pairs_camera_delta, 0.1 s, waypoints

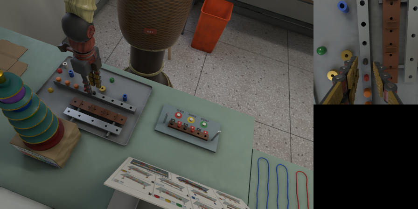R -248 -69 793, -13 52 85, -34 78 -53, 29. Base. Camera 743, 13 -52 -84

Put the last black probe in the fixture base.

position x=-2 y=+12 z=+18 rotation rx=+0.1 ry=+0.0 rz=-0.4 | base forward=+1 left=+1 turn_left=+0.0
